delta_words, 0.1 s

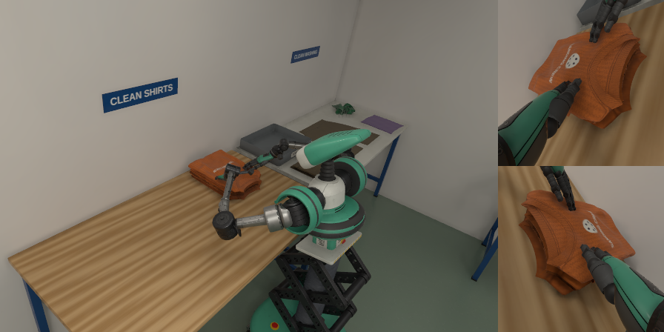R 201 1104 1780, 1 100 -1, -100 1 4, 29, tips 56 104 74, 27 143 97, 4 154 101, -18 146 97, -39 122 87. L 15 1104 1564, 1 100 -3, 25 -3 -97, 30, tips 56 -104 74, 27 -143 97, 4 -154 101, -17 -145 97, -40 -123 85. Base. Camera 1964, 6 51 86, 99 -11 0

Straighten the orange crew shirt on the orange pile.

R right 4 near 3 tipaway 0 close 1t500500500i500500500m501498503r500499500l499502498 L right 5 down 1 near 3 tipnear 1 close 2t500500500i500500500m500503504r500500500l500500500 B500500500
